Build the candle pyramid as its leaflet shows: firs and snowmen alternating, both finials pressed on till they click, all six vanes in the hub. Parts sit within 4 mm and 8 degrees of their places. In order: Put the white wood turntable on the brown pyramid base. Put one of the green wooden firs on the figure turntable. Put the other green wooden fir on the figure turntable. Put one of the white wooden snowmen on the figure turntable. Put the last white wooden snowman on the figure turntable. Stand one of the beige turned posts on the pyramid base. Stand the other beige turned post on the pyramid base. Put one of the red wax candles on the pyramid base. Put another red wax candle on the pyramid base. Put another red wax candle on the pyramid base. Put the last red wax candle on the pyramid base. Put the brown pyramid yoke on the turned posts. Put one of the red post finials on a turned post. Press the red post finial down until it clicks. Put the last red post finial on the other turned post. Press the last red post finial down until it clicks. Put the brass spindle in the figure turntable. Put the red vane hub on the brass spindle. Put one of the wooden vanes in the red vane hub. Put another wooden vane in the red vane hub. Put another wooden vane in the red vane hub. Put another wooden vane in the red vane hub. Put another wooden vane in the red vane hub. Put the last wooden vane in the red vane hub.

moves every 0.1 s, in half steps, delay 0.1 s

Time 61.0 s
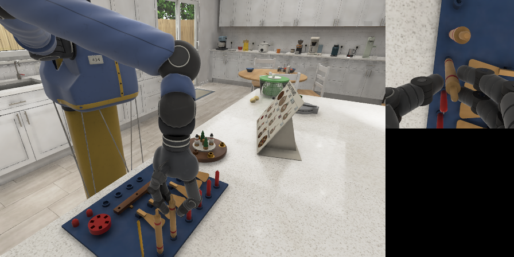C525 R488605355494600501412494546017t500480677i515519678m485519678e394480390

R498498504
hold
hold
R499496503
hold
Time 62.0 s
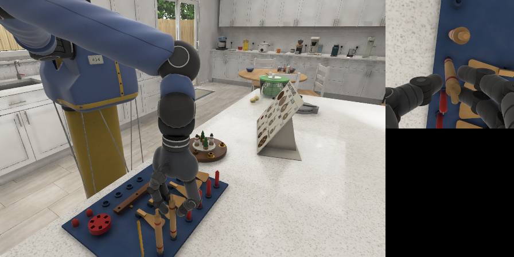C525 R488606355494600501412494546017t500480677i515519678m485519678e394480390

R499502503
Rt500505500i500495500m500496500
R501498504t500502500i500498500m500496500
Rt500499500i500500499m500496501
Rm500496500
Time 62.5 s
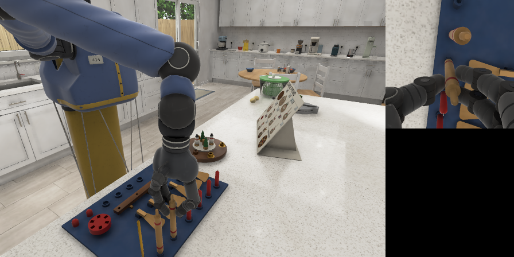C525 R488606355494600501412494546009t500483677i515516679m485513678e394481390

R499498503m500495500
R499496503t500501500m500499500
R499486503t500505499i500497500m500498499
R499472506t500507497i500495499m500497498
R500450510t500508497i500494498m500495498
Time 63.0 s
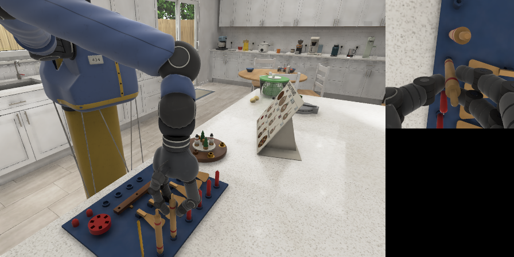C525 R488604355494600501412494546006t500485676i515516678m485509677e394480390

R504432519i500493497
R511420544i500492497
R518424572
R525440592
R528462604e525476522
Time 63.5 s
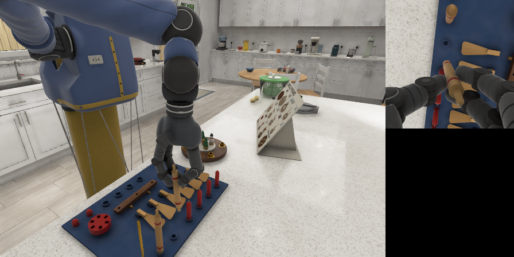C525 R491587368495600501412495546002t500486676i515516678m485505676e392469393

R529480612
R530488613501500502500
R529490612501500502500
R530490613
R527492613501500502500
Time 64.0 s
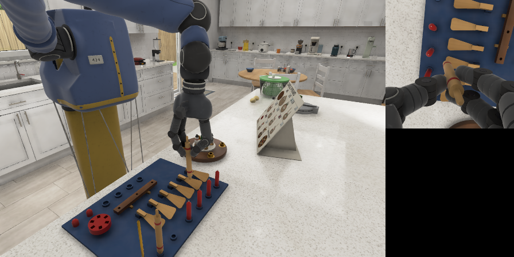C525 R499584396494600500412494547002t500486676i515516678m485505676e398465398

R528492614e543498526
R530492613501500502500e547480540
R531490615e551468550
R530490613e550480544
R527492613e547496536
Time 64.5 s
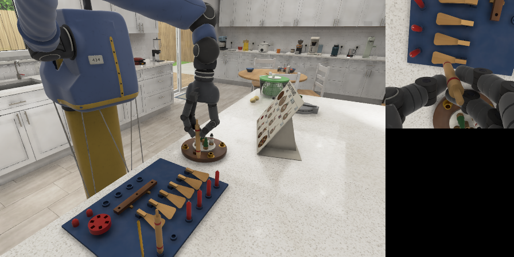C525 R506582426492600500412493546002t500486676i515516678m485505676e410459408

R529494612503500501500
R529492612
R530492613501500502500
R527492613
R529492616e555502552
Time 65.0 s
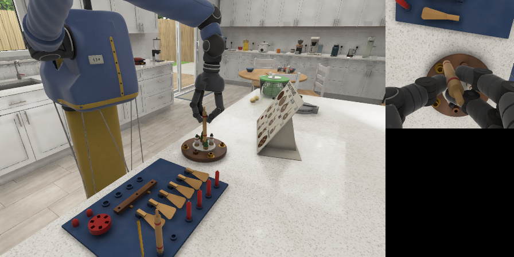C525 R514581454492600500412492547002t500486676i515516678m485505676e422460418

R530492613i500491497e554486565
R529498612e553478573
R527506610501500502500e552492568
R526520604
R524538591
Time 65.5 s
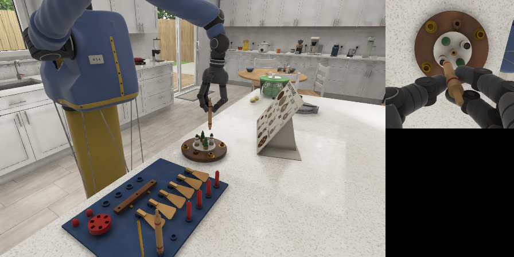C525 R521582482491600500412491547002t500486676i515516678m485505676e436457436

R518558568
R511568544
R503558522
R500536510
R498516504
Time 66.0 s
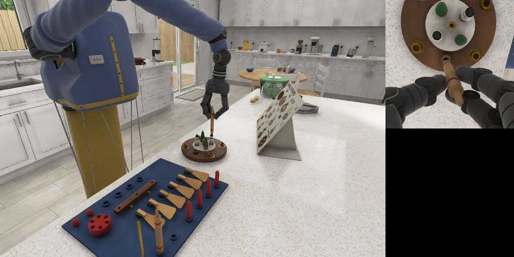C525 R524597492490600501412491547002t500486676i515516678m485505676e444467440

hold
hold
hold
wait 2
Rt500504499i500490497
R498498501
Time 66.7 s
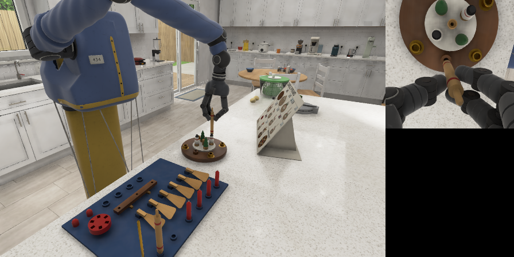C525 R524597492491600501412491546002t500486676i515516678m485505676e444468440

hold
hold
hold
R500500500
R500502500502500499500
R500504500
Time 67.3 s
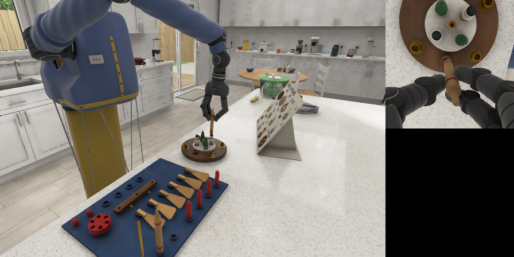C525 R524598492491600501412491546003t500485677i515515678m485505676e444468439

R499504498503498498500
hold
hold
hold
R499500503
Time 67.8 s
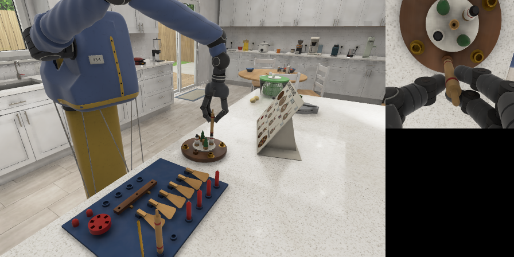C525 R524599491492600503411491545003t500485677i515515678m485505676e443469437

R499502503500502500500
R499506503
R499504503
R499502503
hold
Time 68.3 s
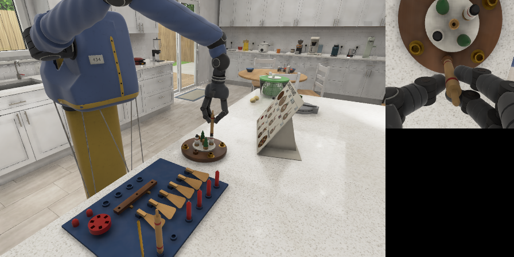C525 R524600491492600503412491546003t500485677i515515678m485505676e443470437

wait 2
R499502503
R499508503t500504498i500494497
R499512503t500501499i500498499
R499510503t500499500i500501500m500501500
Rt500498500i500502500m500503500
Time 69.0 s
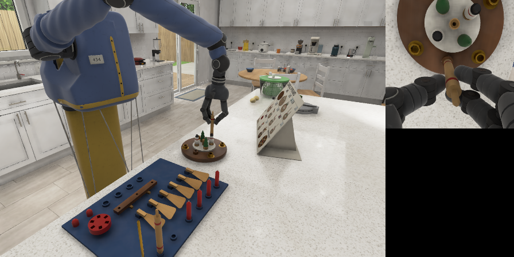C525 R524602492492600503412491546004t500484676i515515678m485505676e444472437

R499500503t500497500i500503500m500504500
Rt500496500i500504500m500505500
Rt500494500i500505500m500511501
Rt500497500i500502500m500511502
Ri500501500
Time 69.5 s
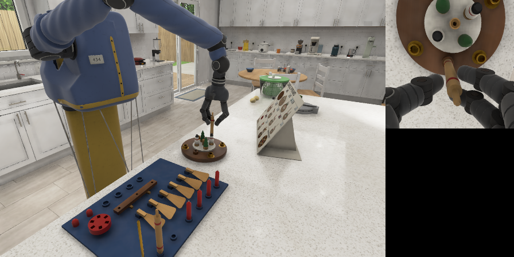C525 R524603492492600503412491546016t500479677i515520678m485513676e444472437

Rm500505501
R499492503
R499482503
R499468503e496478508
R497458502e494472509
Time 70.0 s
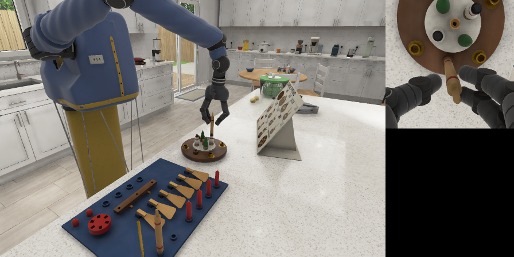C525 R524600492492600503412491546020t500478677i515521678m485520678e443470437

R496446498
R494432487
R488426462500502500500t500498500i500501500m500502500
R478432433498504501500
R472450410498506501500
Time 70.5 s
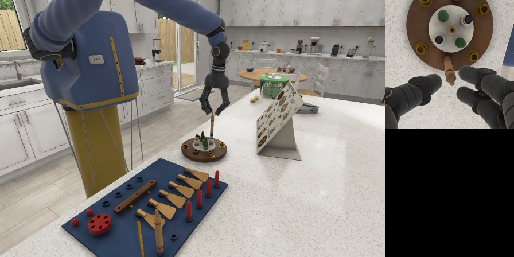C525 R522585486492600503412492547021t500477677i515521678m485521678e435459433

R468470398500506500500
R468488393500506500500e448492446
R466498392e450496449
R467500396498504501500e454500454
R467502396497506499500e454504454
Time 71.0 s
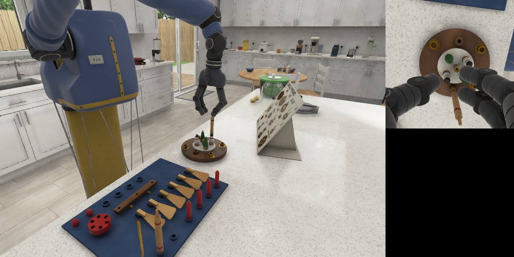C525 R514580458493600503414492551023t500476677i515522678m485522678e421456419

R469502395497506499500e453504457
R468502393498506501500e454506459
R468502393498506501500e457508462
R468502393497506499500e458508464
R469502395497506499500e460508467
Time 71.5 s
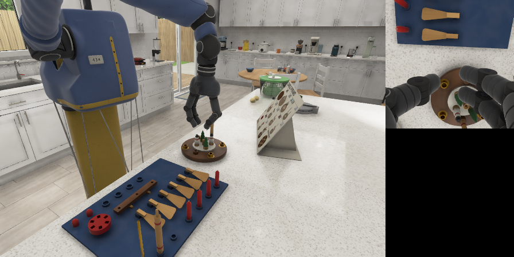C525 R506581430493600503417493556023t500476677i515522678m485522678e407457408

R467500396e461508468
R467502396500504500500e465510471
R468502393499506498500
R468502393497506499500
R468500393497506499500
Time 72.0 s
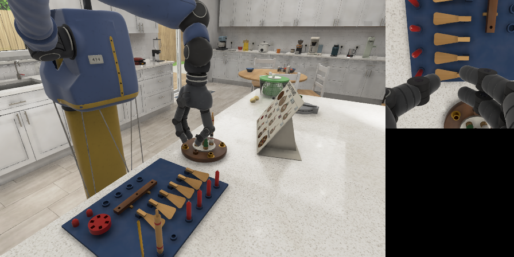C525 R497583401494600503420493559023t500476677i515522678m485522678e397458400

R466500395498506501500
R467502396498506501500e483514485
R467502396497506499500e486514487
R468500393497506499500e489516488
R469500395497504499500e491534480
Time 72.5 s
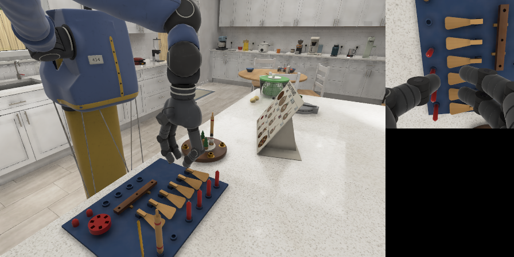C525 R489584373494600503423493564023t500476677i515522678m485522678e391461396

R468502393497504499500e493546476
R467504399497506499500
R471502408
R479506434497504499500
R489514466
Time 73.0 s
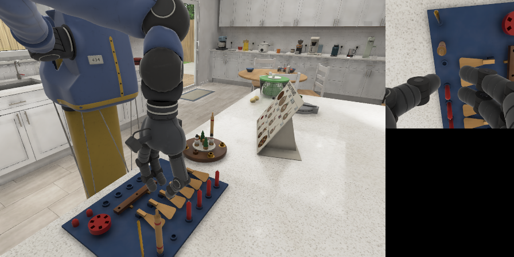C525 R481585346495600503426494567023t500476677i515522678m485522678e389468391

R496514491
R500506500
R499500503
hold
hold
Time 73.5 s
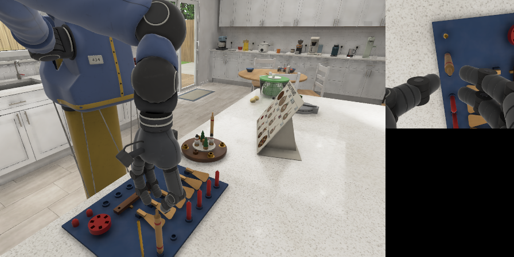C525 R480588343495600503426495568023t500476677i515522678m485522678e389470391

hold
hold
R501494504
hold
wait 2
R501506504
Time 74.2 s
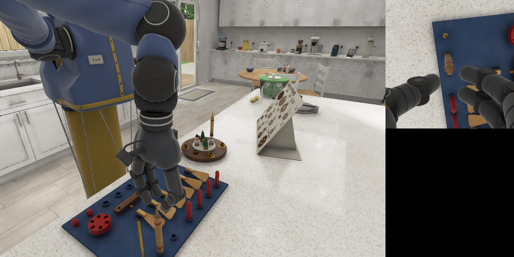C525 R480588343495600502426495568023t500476677i515522678m485522678e389470391

R501518504
R501536504
R501550504
R499558503
R499558503t500503500i500497500m500497500e511562485
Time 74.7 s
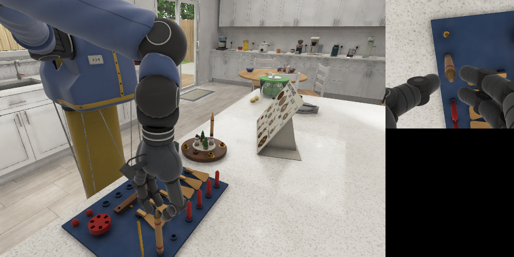C525 R481599344495600503426494568023t500476677i515522678m485522678e390476389

R499542503t500503499i500497499m500498499e508554487
R498528504t500503500i500498500m500497500e510536493
R499510506t500503499i500498499e512518499
Rt500501500i500500501e513516501
Rt500502500i500498500m500499500
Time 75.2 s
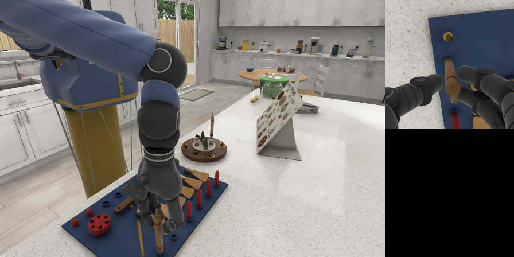C525 R481606344495600502426494568017t500480676i515519678m485519678e390482387

Rt500499500i500500501
Rt500503500i500496500m500496500
R499498503t500504500i500495500
R499500503i500494499m500496500
R499500503t500504500i500494499m500495500
Rt500499500i500500499
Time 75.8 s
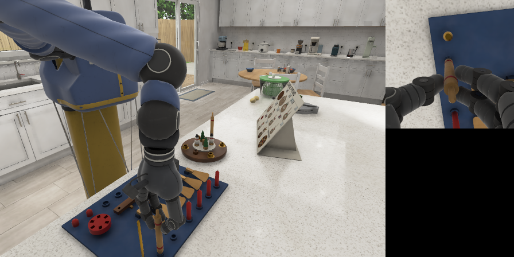C525 R481606343495600502426495568010t500483676i515515678m485515678e390483387

Rm500495500
Rm500495500
Rm500495500
R499494503t500502500i500499500m500500499
R499486503t500505498i500497499m500499498
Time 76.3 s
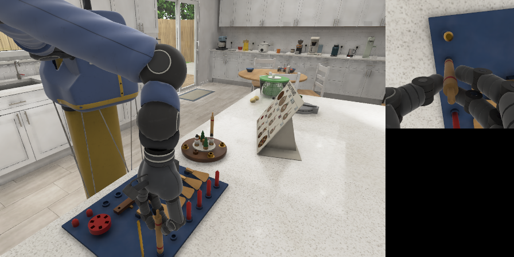C525 R481606343495600502426495567008t500482677i515516678m485508678e390483387

R500472507t500508497i500495498m500498498
R502458520i500494498m500497499
R507450541t500505498
R513458571499500503500i500493498
R519474598m500499500
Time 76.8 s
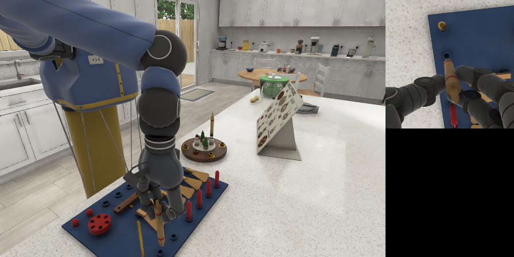C525 R482598349495600502426495568003t500485675i515516678m485506676e388477388

R522488613
R522492613
R522492613
R522492616504500502500
R522490616e527494515
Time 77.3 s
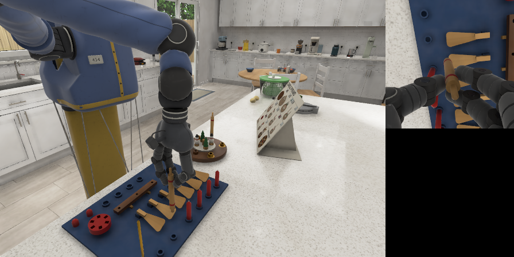C525 R487595377494600501426495568003t500485675i515516678m485505676e389474390

R524492615
R522490613
R522492616501500502500
R521492614t500504499i500492497
R522492613e542502522
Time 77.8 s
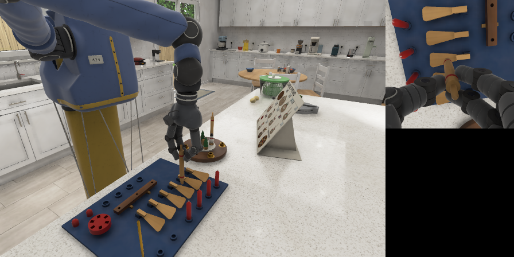C525 R493594406493600502426493567003t500485675i515516678m485505676e397472394

R524492615e546480534
R524490615e550466544
R522490613501500502500e550478541
R522490613e548496535
R522494613e550504534
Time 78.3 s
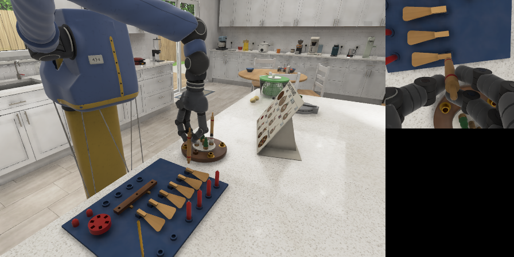C525 R498592432492600502427493568003t500485676i515516678m485505676e406466402

R521496612503500501500e550508534
R519504601e549514532
R515518585e545522527
R509526552
R503526522
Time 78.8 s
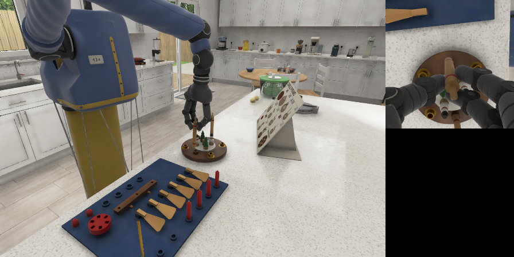C525 R504594460491600503427492567003t500485676i515516678m485505676e420469412

R499516503
hold
hold
R499498506
hold
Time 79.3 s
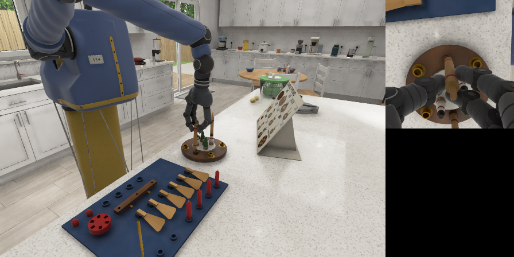C525 R504597461492600503427492567003t500485676i515515678m485505676e420470411

hold
hold
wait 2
Ri500491497m500499500
R499496503499500496500
R499494503
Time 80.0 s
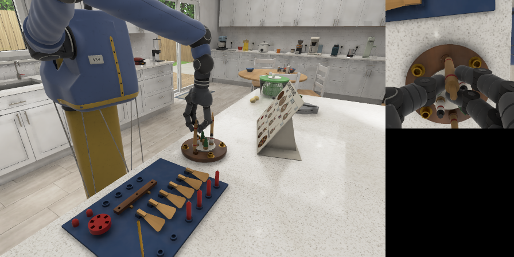C525 R504597461492600503427492567003t500485676i515515678m485505676e420470411

R498494501501500494500
R499496503499500496500
hold
hold
hold
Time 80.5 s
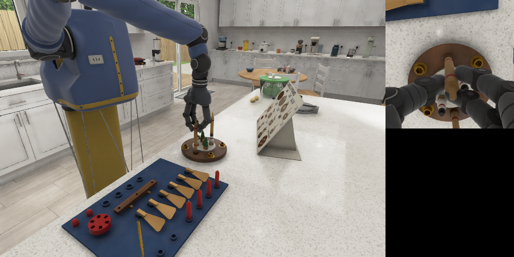C525 R504597461495600503426495567002t500485676i515515678m485504676e418470409

R501496504
R501496504502500499500
R499496503
hold
hold
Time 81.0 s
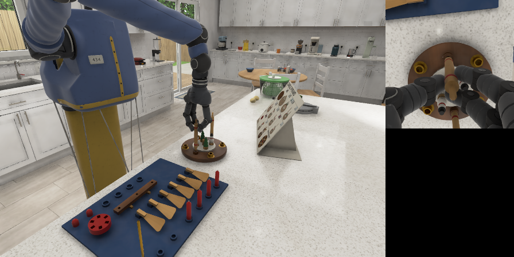C525 R504597461496600504426494567002t500485676i515515678m485504676e418471409

hold
R501500504
R501504504499502498500
R499506503
R499504503
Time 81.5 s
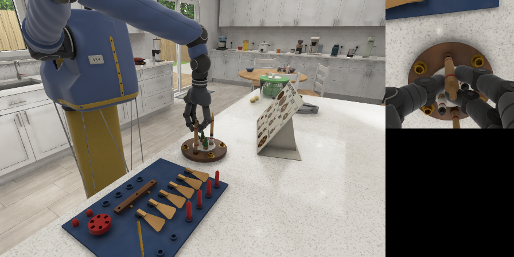C525 R504597461497600504427495568002t500485676i515515678m485504676e418471409

R499502503
hold
hold
hold
R499502503
R499508503t500503499i500493497
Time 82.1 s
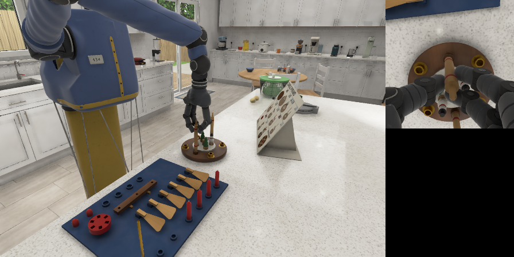C525 R504598461497600503427495568002t500485676i515515678m485504676e418472408

R499512503t500501500i500498499
R499510503t500499500i500501500m500501500
Rt500498500i500502500m500503500
R501500504t500497500i500503500m500504500
Rt500496500i500504500m500505500
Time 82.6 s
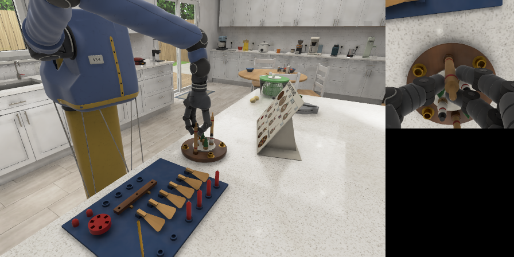C525 R504601461497600503427495568007t500483676i515517678m485506676e418473408

Rt500495500i500505500m500512501
Rt500497500i500502500m500511502
Rm500509502
Rm500505501
R499490503
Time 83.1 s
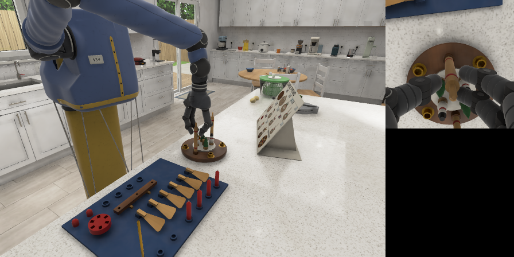C525 R504601461497600503427495568019t500479676i515521678m485519678e418473408

R498480504
R498470504
R499464503
R502452499e493472507
R504438492t500499500m500501500e488462508
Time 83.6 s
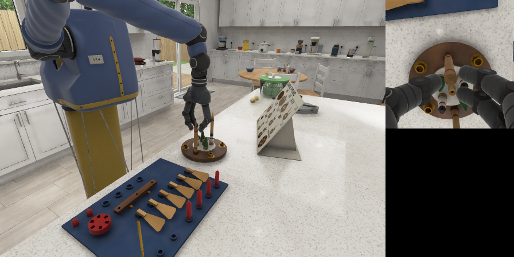C525 R504593460497600503427495568020t500478676i515521678m485520678e416469409

R513436469500504500500
R523446438498510501500
R528470415498512501500
R533496407498514501500
R534518406498514501500e509524496
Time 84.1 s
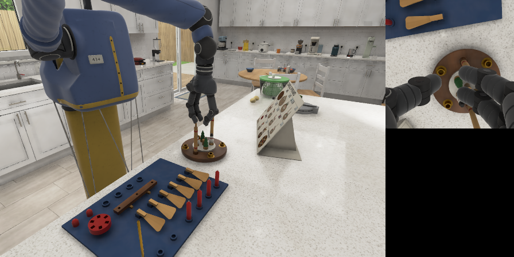C525 R510583444497600503433495574021t500478676i515521678m485521678e413464408

R533528407498514501500e516528499
R532530410498512501500e517530500
R532530410498512501500
R532536412497512499500
R529546419497512499500
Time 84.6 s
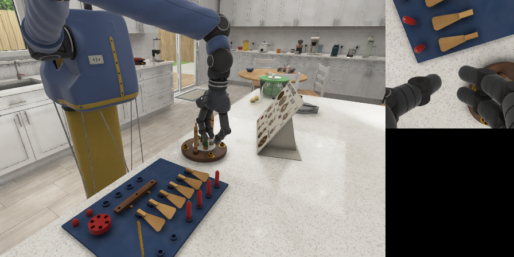C525 R519592419495600504442494581021t500478676i515521678m485521678e417472408

R522556434497510499500
R516564457497508499500
R508556477
R503542493
R501520502
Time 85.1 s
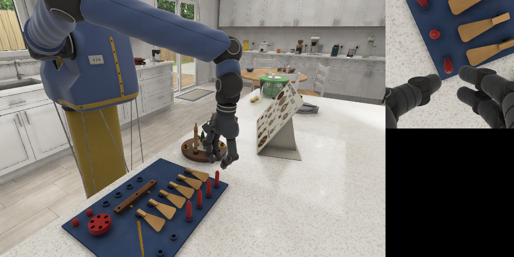C525 R523606408495600504446494584021t500478676i515521678m485521678e422483408

hold
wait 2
R499498503
hold
hold
R499504503
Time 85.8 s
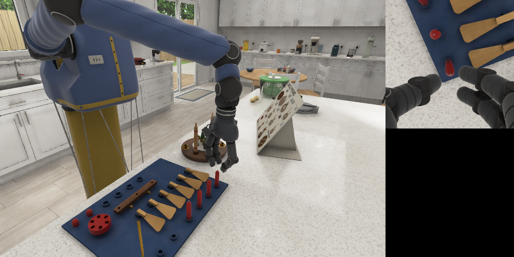C525 R522608408495600503446495584021t500478676i515521678m485521678e422484407

R501514504499500503500
R501530504
R502536503t500503500i500497500m500497500e518526509
R499532503t500502499i500498499m500498499
R499518503t500503500i500498500m500497500
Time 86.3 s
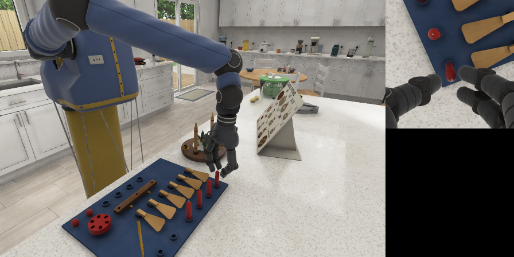C525 R523615408494600503446494584018t500479676i515519678m485519678e425487409

R498508504i500498500m500499500
Rt500504499i500497499m500497499
Rt500501500i500499500m500499500
R501496504t500499501
Ri500501501m500501501
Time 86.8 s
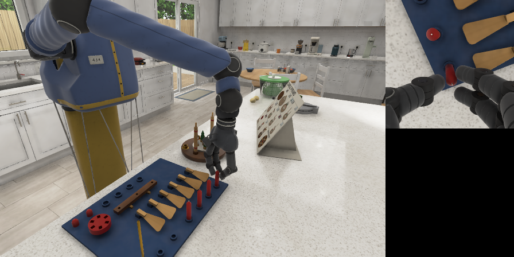C525 R523616408494600503446494584013t500482676i515517678m485517677e425488408

hold
R499496503
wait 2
Rt500502500i500499500m500499500
R501500504t500506500i500495500m500495500
R501502504
Rt500506500i500495500m500495500
Rt500501500i500499500m500495500
